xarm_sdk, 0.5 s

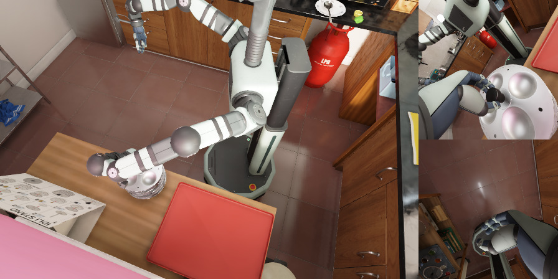R 586 -310 171, -3 83 -55, -8 -55 -83, 20, tips 12 24 104, 20 56 106, 5 56 105, -8 34 55. L 498 347 179, 1 0 -100, 57 82 0, 25, tips 10 -20 104, 21 -58 105, 4 -58 105, -9 -36 47. Base. Camera 224 724 1049, 0 -49 -87, -100 0 0
right.set_servo_cartesian([585.6, -310.3, 171.5, -123.5, 4.6, -1.1])
right.set_gripper_position(208)
right.move_thumb(12.4, 23.5, 104.1)
right.move_index(20.2, 56.0, 105.6)
right.move_middle(5.2, 55.7, 105.5)
right.move_ring(-8.2, 33.7, 55.4)
left.set_servo_cartesian([498.1, 346.7, 178.5, 179.8, 0.5, 145.2])
left.set_gripper_position(260)
left.move_thumb(10.3, -20.3, 104.2)
left.move_index(20.6, -57.5, 105.5)
left.move_middle(4.5, -57.5, 105.0)
left.move_ring(-9.0, -36.0, 46.9)
base.move(0.0, 0.0, 0.0)

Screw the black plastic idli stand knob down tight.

right.set_servo_cartesian([585.5, -310.1, 171.6, -123.6, 4.7, -1.1])
right.set_gripper_position(211)
right.move_thumb(12.4, 23.3, 104.2)
right.move_ring(-8.2, 33.7, 55.0)
left.set_servo_cartesian([496.4, 350.6, 178.7, 180.1, 0.0, 149.6])
left.set_gripper_position(285)
left.move_thumb(10.2, -18.7, 103.9)
left.move_index(20.4, -58.2, 105.4)
left.move_middle(4.4, -58.6, 105.0)
left.move_ring(-9.0, -36.1, 46.8)
base.move(-0.1, 0.1, 0.1)
